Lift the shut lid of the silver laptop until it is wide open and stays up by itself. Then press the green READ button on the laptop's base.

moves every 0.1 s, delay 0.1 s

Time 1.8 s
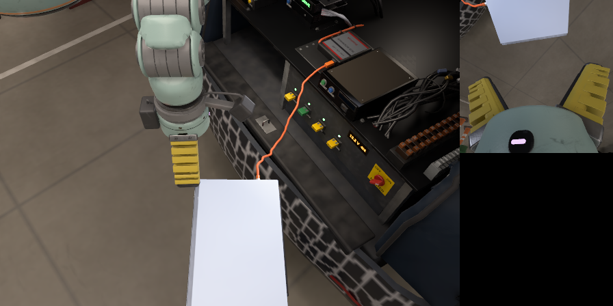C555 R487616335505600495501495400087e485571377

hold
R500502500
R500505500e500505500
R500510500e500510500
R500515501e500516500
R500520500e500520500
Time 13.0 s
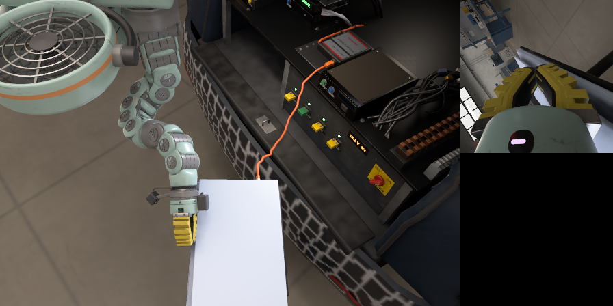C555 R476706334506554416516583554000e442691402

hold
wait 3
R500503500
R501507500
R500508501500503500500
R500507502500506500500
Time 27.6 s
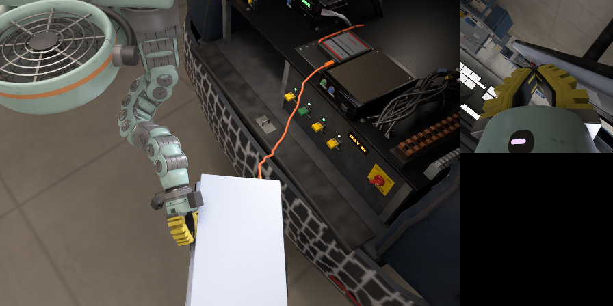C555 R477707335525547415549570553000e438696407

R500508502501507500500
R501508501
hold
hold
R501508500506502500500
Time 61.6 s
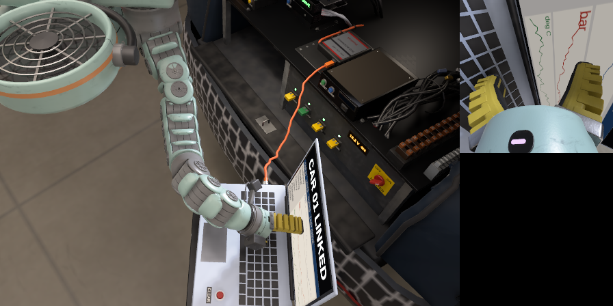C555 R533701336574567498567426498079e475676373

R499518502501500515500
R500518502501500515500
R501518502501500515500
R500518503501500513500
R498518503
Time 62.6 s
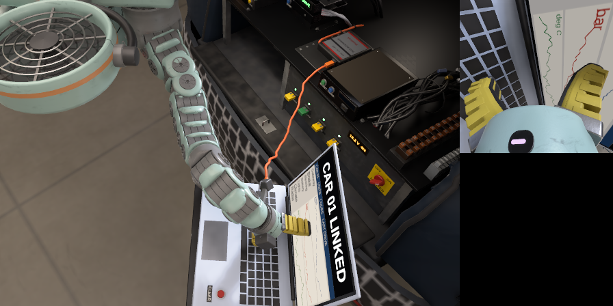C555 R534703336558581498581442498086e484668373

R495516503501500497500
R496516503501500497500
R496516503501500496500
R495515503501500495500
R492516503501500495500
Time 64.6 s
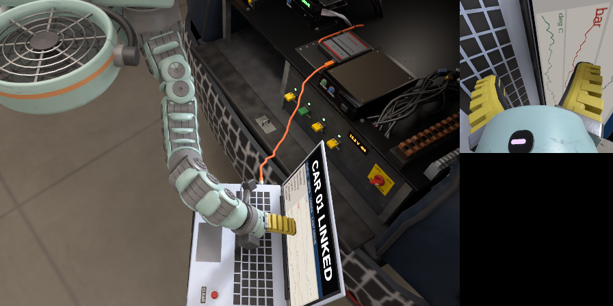C555 R527702336568574498574432499079e473675373

R488522503502501507500
R492521503502500507500
R493521503502500508500
R493520503502501508500
R494519503501501508500
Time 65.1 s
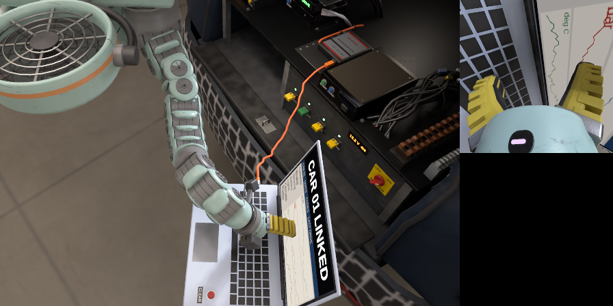C555 R526704336558582499582442498080e478672373

R496519503501501509500
R498519503502500510500
R500518503502500511500
R501518503502500511500
R501518504502501510500
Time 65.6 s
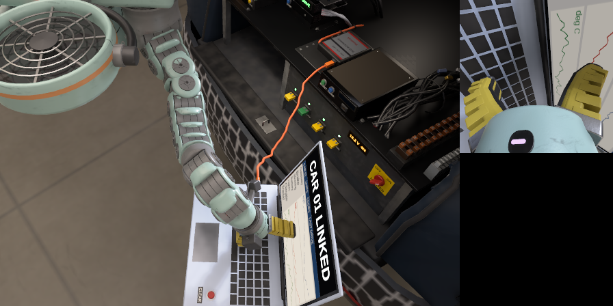C555 R525705336549587499587451498086e482668373

R501517504502501509500
hold
hold
hold
R500504503501501493500
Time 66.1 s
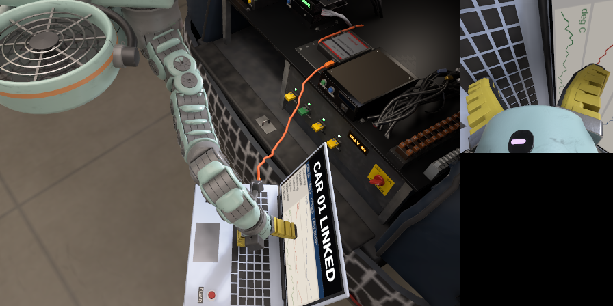C555 R525706336544590499590456498087e484666373

R499492503500501481500
R497485503500501474500
R499481502500501473500
R505484499500501478500
R514491500500500485500
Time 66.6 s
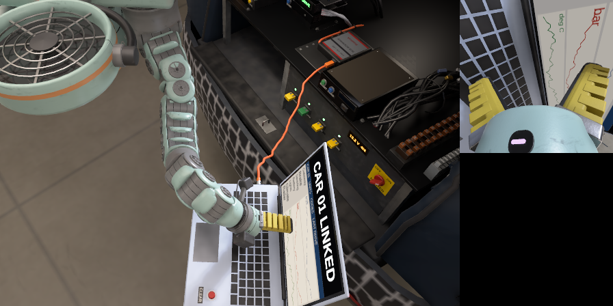C555 R524700336570572498572430497087e471674373

R523497500499500492500
R524500499
R518503500
R507507500
R500510500
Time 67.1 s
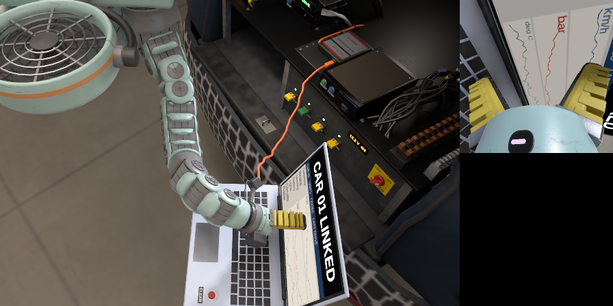C555 R534698336579561498561421497087e475676373

R499512502500500500500
R499510502
hold
hold
R500512502501500502500
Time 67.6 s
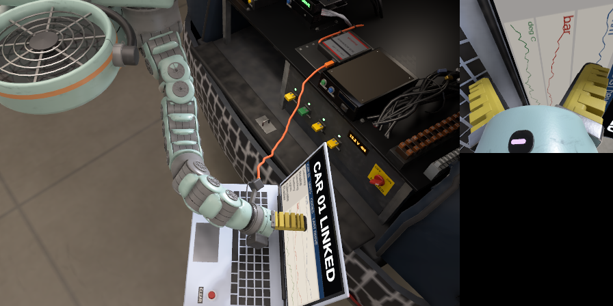C555 R534700336579562497561421497087e475677373

R501515502501500505500
R502517502501500508500
R503517502501500511500
R502518502501500512500
R501518502501500513500
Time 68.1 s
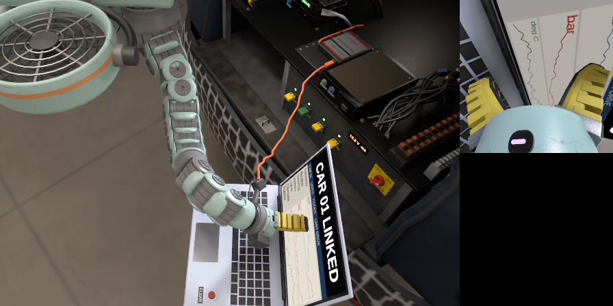C555 R535701336574567498567426497087e477675373

R500518502501500513500
R499518502501500513500
R498519502501500514500
R498519503501500515500
R498518503501500513500
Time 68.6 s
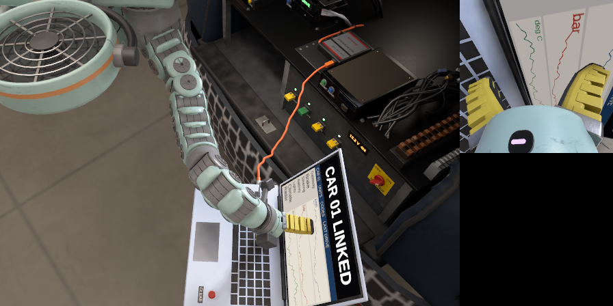C555 R536702336563578498578437497087e484669373

hold
hold
hold
R495514503501500501500
R494512503501500497500
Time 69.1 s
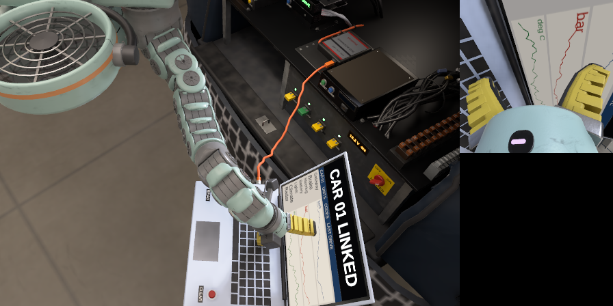C555 R537703336557582498582443497087e488666373

R493510503501500495500
R494507503501500495490
R491504505501502496460
R486500507501505499460
R479495511502506501460
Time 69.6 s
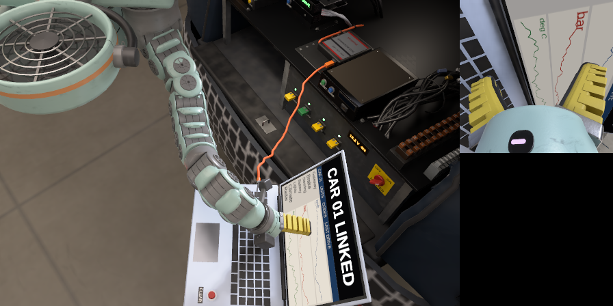C555 R534702336564577497577436497084e482671373

R474489514502507502500
R469486518501508503500
R465486524501508503500e459503511
R462489528502509503500
R461492530502509504460
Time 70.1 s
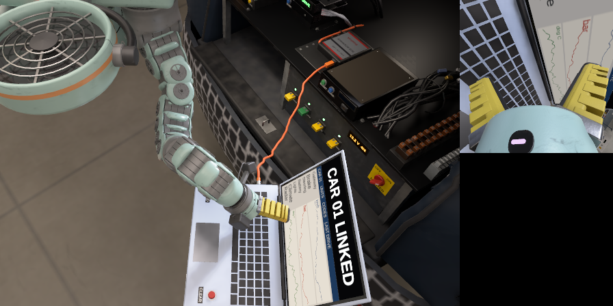C555 R520697345560579489578439485084e467675378

R464496530503508504460e452487518
R467499528503508504460
R470505526503509505460
R474509523502509505460
R483511515502509503460
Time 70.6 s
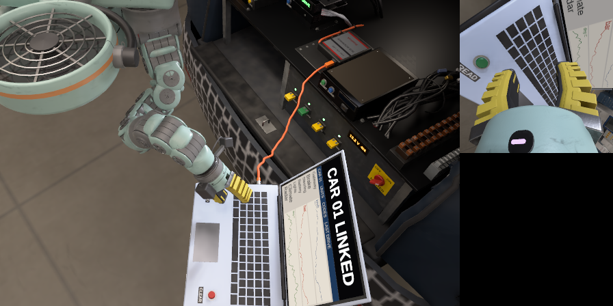C555 R502695359552584482579445471046e445672387

R487514510502509503463
R492515506502508503500e497508508
R495514503501507503500e501509506
R497513502501506503500e504510504
R498512501501505503500e504509503
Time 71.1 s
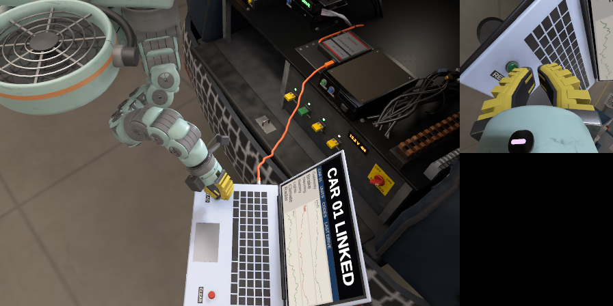C555 R496702364544587477576450458003e440674392

R500507500500503501500e503506502
hold
hold
hold
hold
R501501502
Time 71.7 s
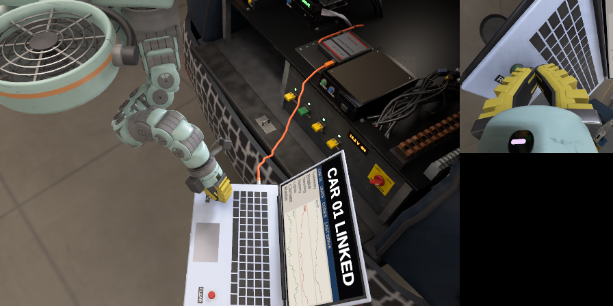C555 R496705364541588475575452454000e441676393

R503502504
R503503504
R503503504
R501505502
R500506501
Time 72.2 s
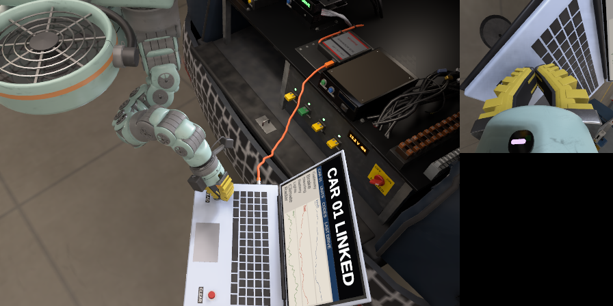C555 R497706366541588475575452454000e441677393

R499506500
R500506500
R500507500
R499507500
R499509501
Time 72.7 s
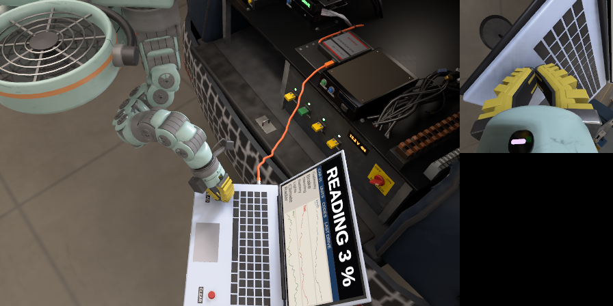C555 R497708366541588475575452454000e441678394

R499500501
hold
hold
hold
hold
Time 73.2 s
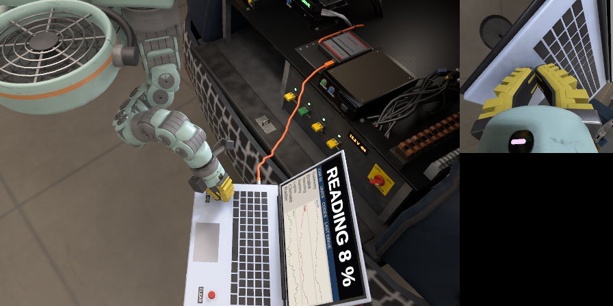C555 R497708366541588475575452454000e441678394

hold
R500495500
R500489500
R500491500
hold
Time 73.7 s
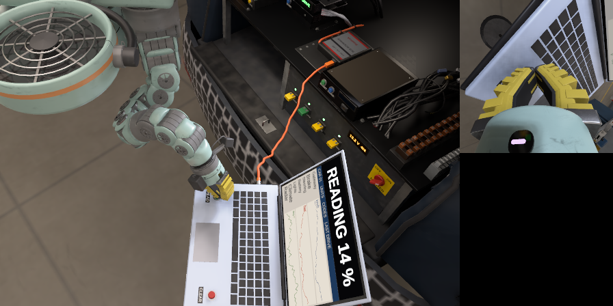C555 R497705366541588475575452454000e442677393

hold
hold
R499493500500500500540e498492497
R499486500500500500540e497486495
R498480500500501500540e497481494
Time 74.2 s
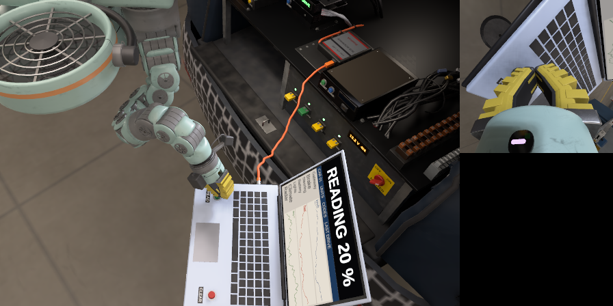C555 R497703366541588475575452454000e442676393

R496479501501500500540e496483494
R493479500501500500540e495485494
R490479500500500500540e492484496
R488480500500500500540e489483498
R486481500500500500540
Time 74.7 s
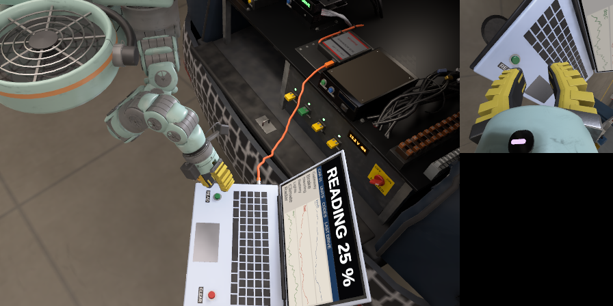C555 R493692366541588475575452454038e439667390

R484483500500500500540
R483486501500500500536
R483489500e486490503
R485492500e485490505
R491496499e491493505
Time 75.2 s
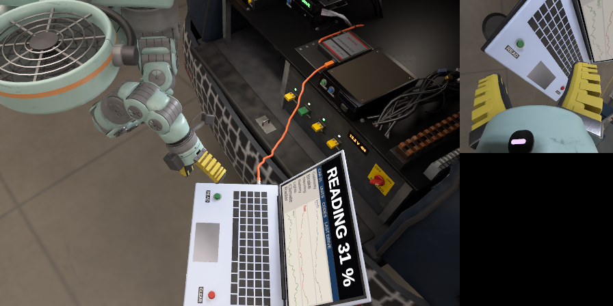C555 R485684366541588474574452454079e432660390

hold
hold
hold
R499500500
hold
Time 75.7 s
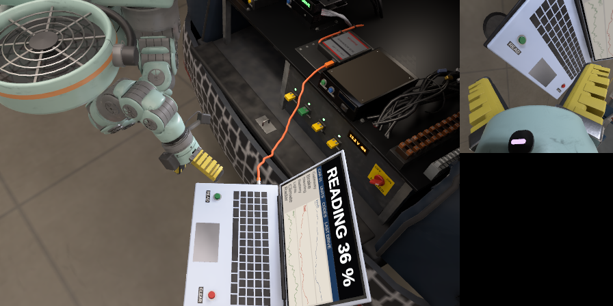C555 R483683366541588475575452454087e430658391

hold
hold
hold
hold
hold
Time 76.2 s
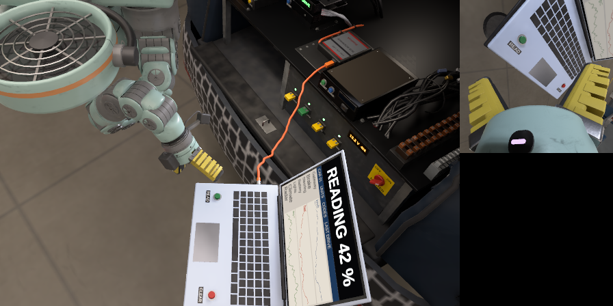C555 R483683366541588475575452454087e429658391

hold
hold
hold
hold
hold
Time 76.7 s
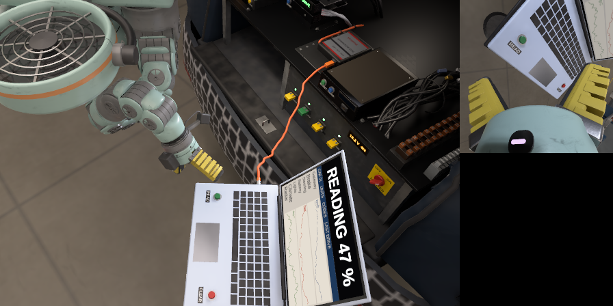C555 R483683366541588475575452454087e429658391

done
